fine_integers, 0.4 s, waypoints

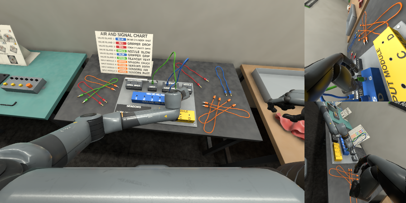R 326 -474 311, 1 -1 -100, 77 64 0, 10, tips 17 28 108, 26 65 109, 6 43 75, -13 40 66. L 549 -160 105, 53 18 -83, -39 92 -5, 25, tips 17 -26 124, 25 -68 124, 6 -67 125, -15 -77 121. Base. Head 0 57. Camera 120 0 715, 54 0 -84, 0 -100 0
32578,-47421,31142,13262,28328,-39,991,1683,2758,10776,2557,6453,10869,560,4344,7525,-1311,4025,6640,54942,-15966,10483,-5239,24909,930,2524,1700,-2580,12398,2541,-6767,12424,560,-6741,12476,-1525,-7665,12087,0,0,0,-6,9994

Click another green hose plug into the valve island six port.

32572,-47422,31135,13230,28324,-13,1033,1746,2812,10733,2546,6441,10862,560,4345,7536,-1330,4089,6616,56105,-15516,8737,-5276,24924,827,2556,1712,-2536,12357,2586,-6755,12427,560,-6749,12489,-1484,-6814,12086,-2,0,2,-5,9988
